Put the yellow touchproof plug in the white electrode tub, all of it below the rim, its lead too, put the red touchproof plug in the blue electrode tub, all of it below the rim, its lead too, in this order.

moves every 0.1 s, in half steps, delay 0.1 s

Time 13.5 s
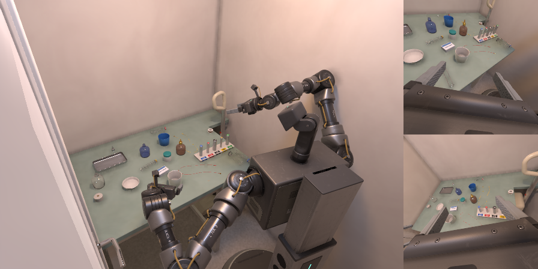C534 R545656541425547547557511581110e649615538 L467709453518548586598497481110e489697344

hold
R500496500 L500496500
R500490500e500490500 L500490500e500490500
R500478500e500478500 L500480500e500478500
R500468500e500468500 L500468500e500468500
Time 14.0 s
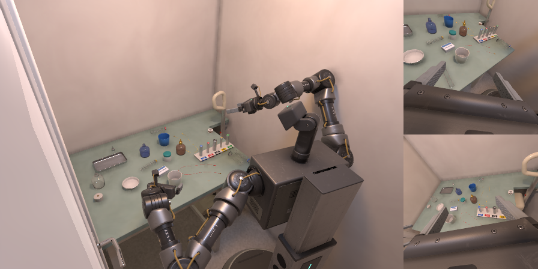C534 R545655541425547547557511581110e649614538 L467708453518548586598497481110e489697344

R501460499e500462500 L501460499e500462500
R501452499e501456499 L503450500e499456501
R501444501e503452497 L501444501e497450500
R501450501e501454499 L500450500e499452501
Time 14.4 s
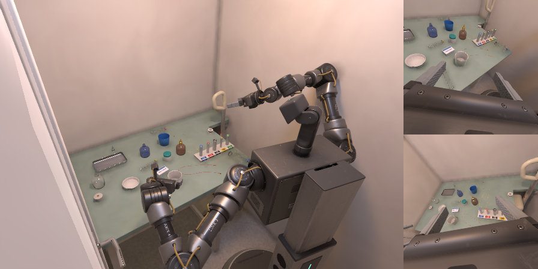C534 R545646541425547547557511581110e650606537 L467699453518548586598497481110e489689344

R500454500e500456500 L500454500e500454500
R500460500e499458501 L500458500e500458500
R500458500e500456500 L500456500e500456500
R500456500e500456500 L500456500e500456500
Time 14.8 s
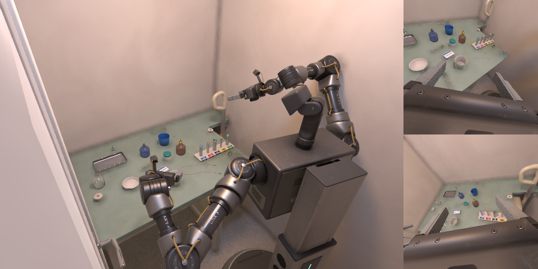C534 R545636541425547547557511581110e650597537 L467689453518548586598497481110e489680344

R501456499e500456500 L500458500e500458500
R501456499e500456500 L503456500e500458500
R500458500e500456500 L501456501e500456500
R501456501e500456500 L500456500e500456500
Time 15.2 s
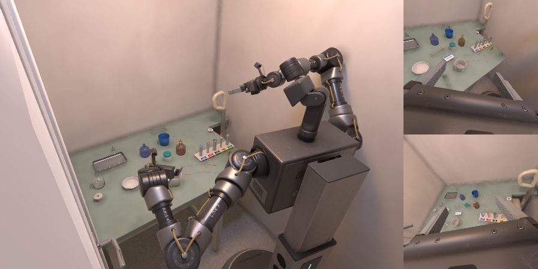C534 R545627541425547547557511581110e650588537 L467680453518548586598497481110e489671344

R501458501e500458500 L500458500e500456500
R500456500e500458500 L500456500e500458500
R500458500e500458500 L501458499e500458500
R500458500e500458500 L500458500e500458500
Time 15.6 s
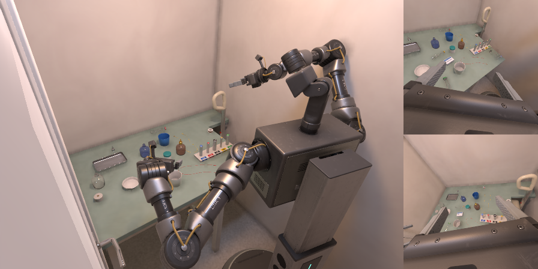C534 R545618541425547547557511581110e650579537 L467672453518548586598497481110e489662344

R500458500e500458500 L500458500e500458500
R500460500e500458500 L500460500e500460500
R501460499e500458500 L501460501e500460500
R503458500e500458500 L501458501e500458500
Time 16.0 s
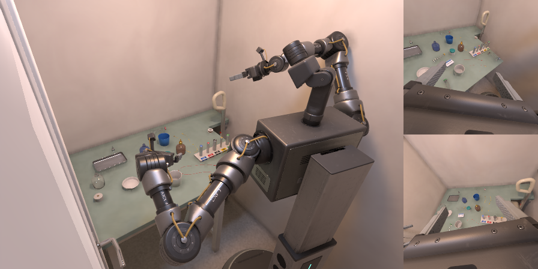C534 R545610541425547547557511581110e650571537 L467663453518548586598497481110e489653344

R501456501e501458501 L501456499e500456500
R500460500e499458501 L501458499e501458499
R500464500e497460503 L500464500e503460500
R500472500e497464503 L500472500e503466500
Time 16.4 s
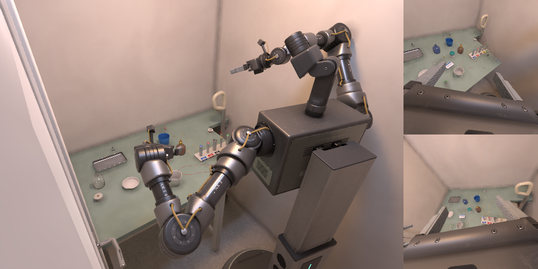C534 R545602541425547547557511581110e650562537 L467655453518548586598497481110e489645344

R500482500e499476501 L500482500e503478500
hold
hold
hold
B501500503
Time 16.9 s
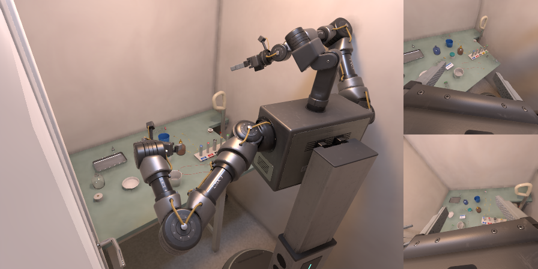C534 R545599541425547547557511581110e649557538 L467652453518548586598497481110e489640344

B502500511
B504500522
L499500499 B506500532
R497500500 B509500541
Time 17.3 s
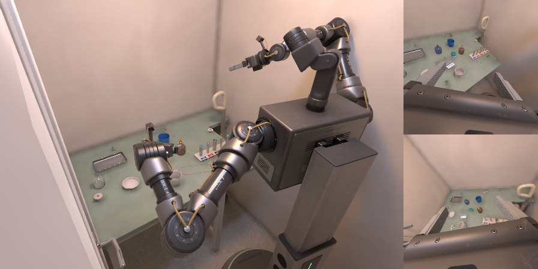C534 R541599540424547544555511583110e646557540 L467652450516548586599497484110e492640341

B510500550
R497500500 L499500499 B512501558
B513501566
B514501569
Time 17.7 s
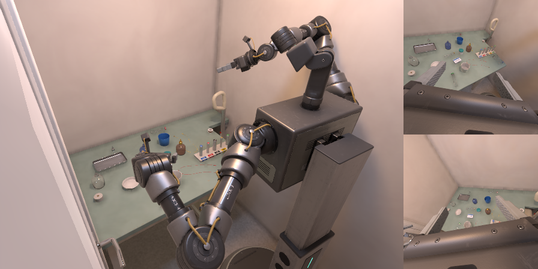C534 R524599533418547533542511590110e627557548 L463652433503548588600497498110e504640329

B515501574
R499500499 B516501578
B516501581
B516501581
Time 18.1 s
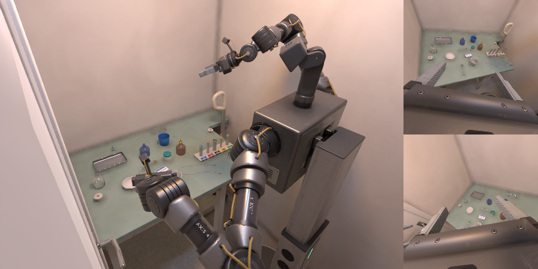C534 R500599518413547514521511597110e598557555 L463652406484548586598497520110e526640315

R501498499 B517501581
B516501578
B515501575
B514501572
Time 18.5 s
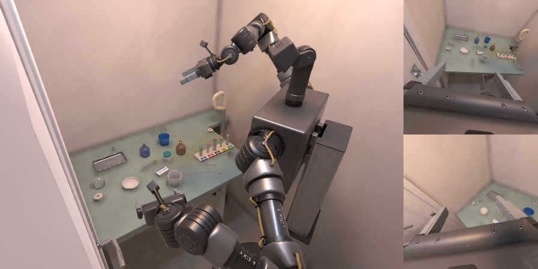C534 R478599496412547493498511599110e565557556 L469652379464548580590497543110e552640305

B514501566
B512501559
B510501551
B508501541
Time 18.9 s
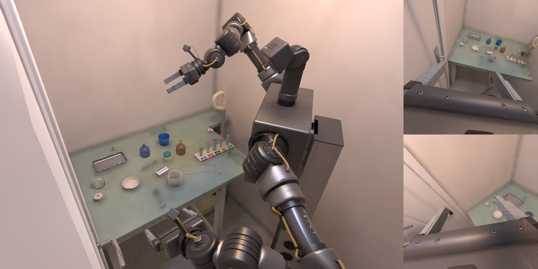C534 R465599474415547475478511597110e537557550 L479652358448548571580497560110e575640302

R503498503 L501498501 B507501532
B505500523
R501500504 L500498503 B503500513
R501500504 L498500504
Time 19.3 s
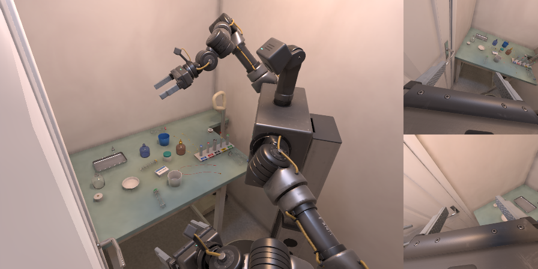C534 R460599462418547467468511594110e524557545 L486652348441548565573497568110e587640302

hold
hold
hold
R500500500
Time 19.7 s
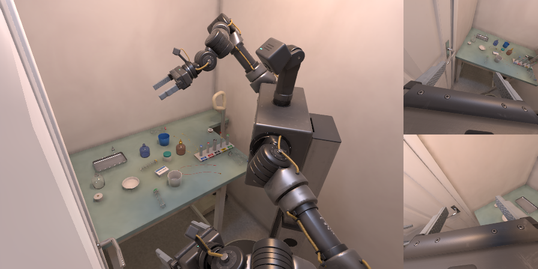C534 R460599462418547466467511594110e523557545 L486652348441548565573497569110e588640302

hold
hold
hold
R502510514500502497460
R505524531499504496460
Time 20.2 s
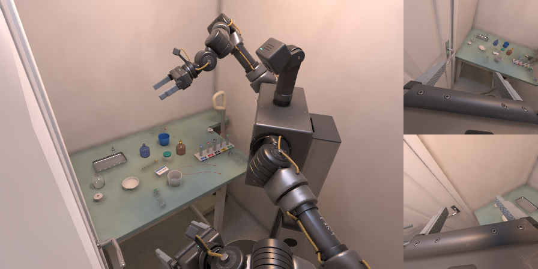C534 R460599462418547466467511594110e523557545 L486652348441548565573497569110e588640302

R505542555499508493460
R506556574498510489460
R508568588498512486460
R510572595499514484460
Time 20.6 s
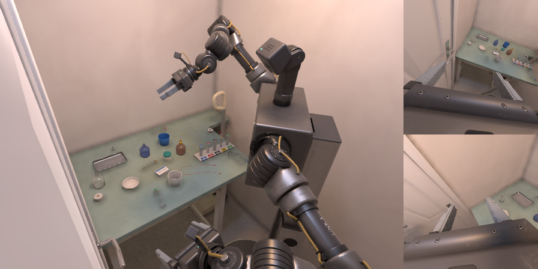C534 R461606471419551470472513595070e523561552 L486652347441548565573497569110e588640302

R511574597499516484460e514534561
R511574594499516484460e516536561
R511574594500516486471e516542561
R511574597500516486500e521546563
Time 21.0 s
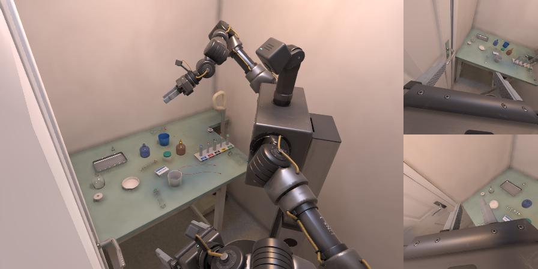C534 R463621490422558477484517597034e526569565 L486652348441548565573497569110e588640302

R511574597499516487500e522548562
R510572595499516487500e525552562
R511574597499516487500e528554559
R511574594499516487500
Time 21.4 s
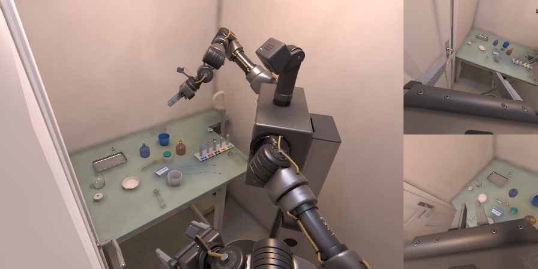C534 R465636510426565485496518598020e530579578 L486652348441548565573497569110e588640302

R511572594499518487500
R511572597500518486500
R511572597502518487500
R512574595500516489500
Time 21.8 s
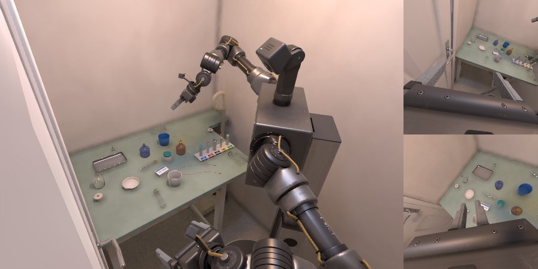C534 R466651529431572493510519598020e537591590 L486652348441548565573497569110e588640302

R512574595500518489500e544554541
R512572595500518489500e547544536
R511570594502518490500
R512572595502518490500
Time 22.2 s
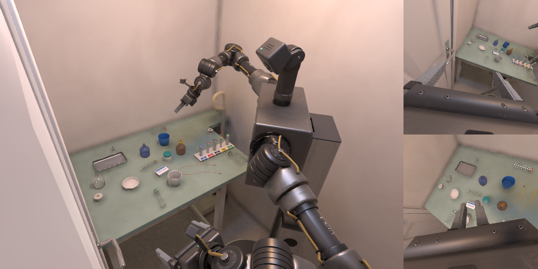C534 R469666549437577501523517596020e546602598 L486652348441548565573497569110e588640302

R512572595502518490500
R512572595502518490500
R512572595502518490500
R512572595502520490500
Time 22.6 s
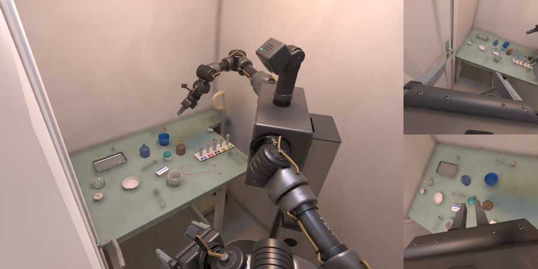C534 R471681568443582510536514592020e554611603 L486652348441548565573497569110e588640302

R512572595502520490500e524526508
R511570594502518493500
R511570594503518492500
R512570592503518492500
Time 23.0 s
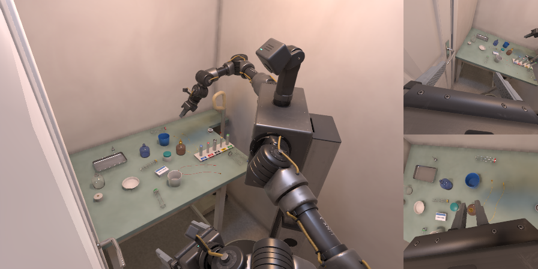C534 R473696588450585517549511587020e558618605 L486652348441548565573497569110e588640302

R514572594503520492500
R514572594504520493500
R511576588504520493500
R510582581503518494500e475528491
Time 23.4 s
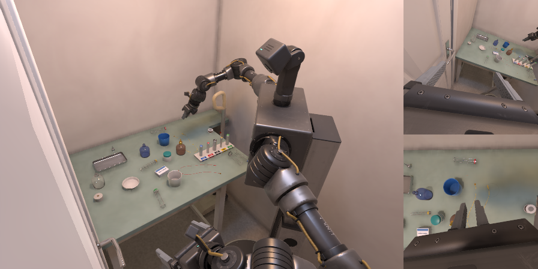C534 R475711607459587525560506580020e559624605 L486652348441548565573497569110e588640302

R509592571503518494500e464540485
R508596558504518496500e461548482
R506602538503512497500
R502598523
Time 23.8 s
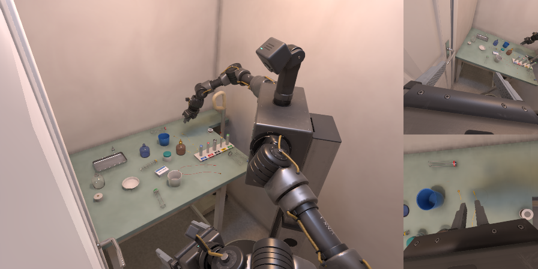C534 R477729622466588532570501571020e552632603 L486652348441548565573497569110e588640302

R500576508
R500552500
R500524497
hold
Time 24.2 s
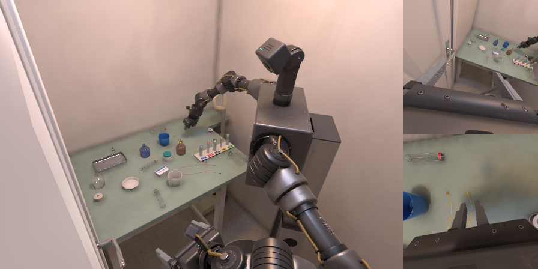C534 R478745626467588533572500570020e548642599 L486652348441548565573497569110e588640302

R499502499
R499500499
hold
hold
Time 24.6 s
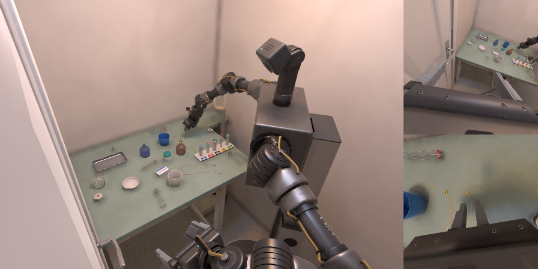C534 R478746625467588533572500570020e547643599 L486652348441548565573497569110e588640302

R490510507
R478522515501500499500
R465538521
R461546526
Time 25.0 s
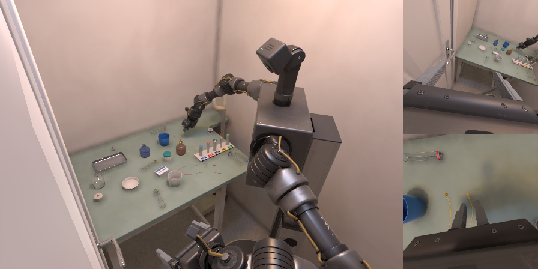C534 R475749627467588534572500570020e545645597 L487652348441548565573497569110e588640302

R470540520
R481530515
R491522508
R496518507
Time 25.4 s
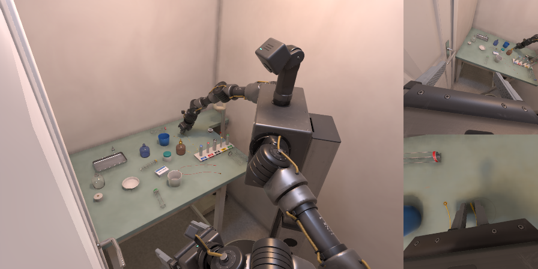C534 R469756631467588534571500570020e536654589 L486652348441548565573497569110e588640302

R497510503
R497504500
hold
hold
R499502501500500500480
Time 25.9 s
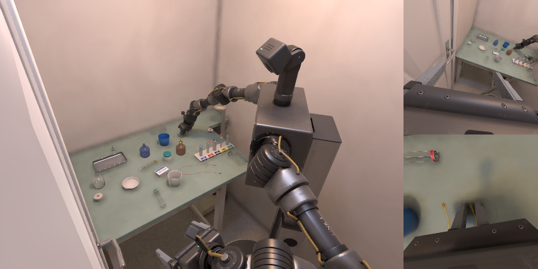C534 R469758632467588534571500570020e534657586 L486652348441548565573497569110e588640302

hold
hold
hold
hold
hold
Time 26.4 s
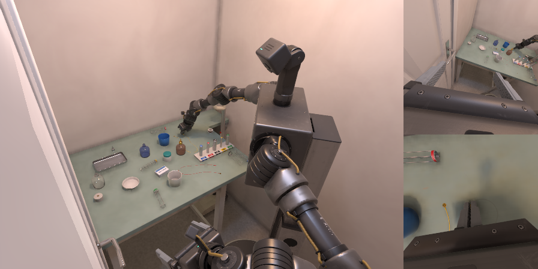C534 R468758632467588534571500570003e534657586 L486652348441548565573497569110e588640302

hold
hold
R501492499
R500476497
R499450496
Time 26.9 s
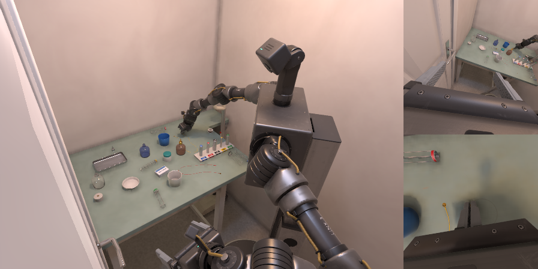C534 R469757632467588534571499570003e534656586 L486652348441548565573497569110e588640302

R497428491
R496406490497498500500
R496394487
R498388489499498499500e524420532
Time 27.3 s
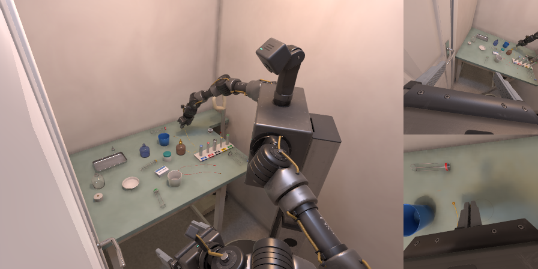C534 R468742630467588533571500570003e539645594 L486652348441548565573497569110e588640302

R496388487e523422525
R496390487499498499500e521428519
R496388487497498497500
R498388489
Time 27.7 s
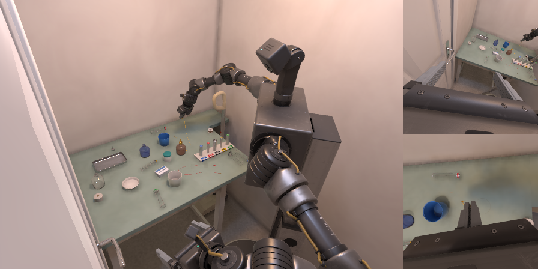C534 R468719627467589533570500571003e544630599 L486652348441548565573497569110e588640302

R498388489
R498388489499500499500
R495388489499498499500
R495388489
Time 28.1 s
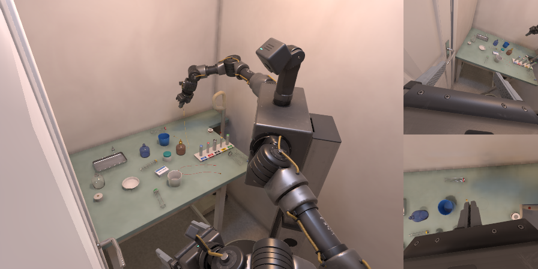C534 R467697625468589532570500572003e548618601 L486652348441548565573497569110e588640302

R498390489e500442494
R496390487497500497500
R496388487497498497500
R496390487e492436483
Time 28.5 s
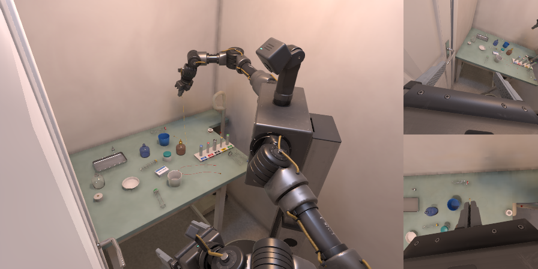C534 R467674623468590530569500572003e549607601 L486652348441548565573497569110e588640302

R496388487499498496500e492422474
R496388487e486416467
R496388487497500497500e489412461
R498392486497500497500e487414457
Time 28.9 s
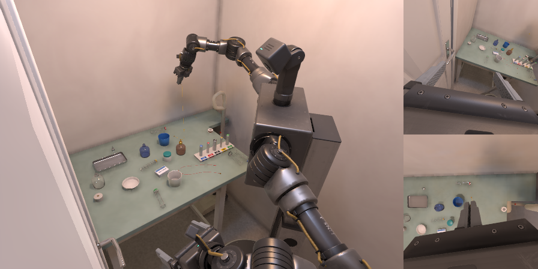C534 R466651620469591529568500573003e548592596 L486652348441548565573497569110e588640302

R498390486497498497500e483420453
R498392483499498496500e480430450
R496390479497496497500e478428441
R495390472497496497500e475428433
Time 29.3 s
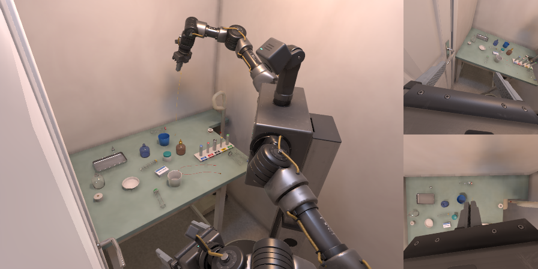C534 R466629617471592527567500574003e545576587 L486652348441548565573497569110e588640302

R496392463499494496500e473430424
R494396453499492496500e471438423
R493404446497490497500e473444421
R496426440497488497500e481456433
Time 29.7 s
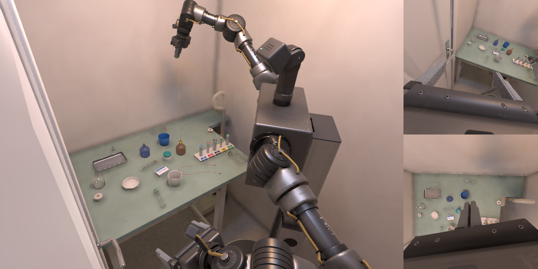C534 R465607608471593524563500577003e540562572 L486652348441548565573497569110e588640302

R496446438500486497500e498462448
R497470432499486499500e515468469
R495488425499484499500
R496498416499482499500
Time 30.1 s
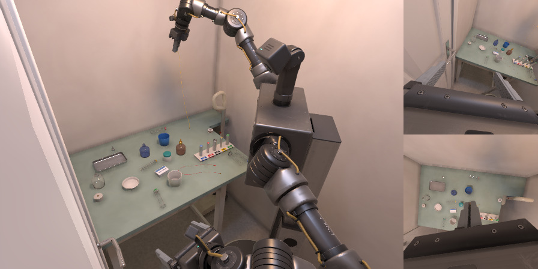C534 R464597595470593521556499583003e540554562 L486652348441548565573497569110e588640302

R495500409499480499500e527480494
R493500399497478500500e527476488
R494500391497478500500
R495500387499476499500
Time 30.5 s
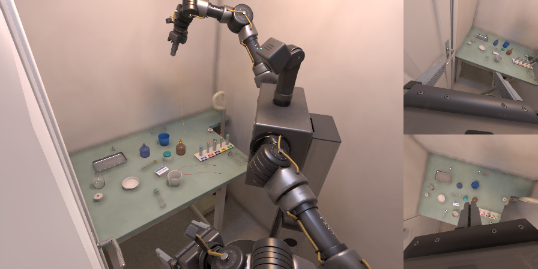C534 R463597576469594516543499590003e545549560 L486652348441548565573497569110e588640302

R495500387499476499500
R494500385499476499500
R492500387499476499500
R494500388499476499500
